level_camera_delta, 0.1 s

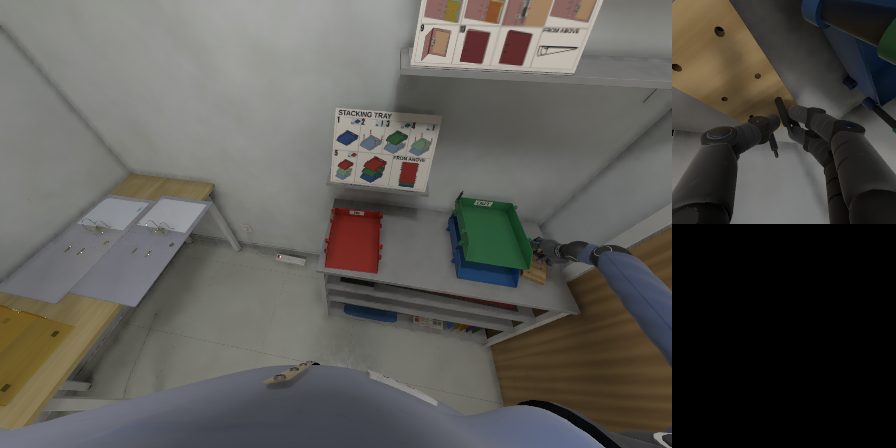R 944 912 566, 27 82 51, -46 -35 81, 10, tips 0 -16 176, 15 16 178, -15 17 178. Base. Camera 977, -1 78 63, 100 1 0

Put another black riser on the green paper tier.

R500500500500500500493t500504500i500495500m500496500 B500500500
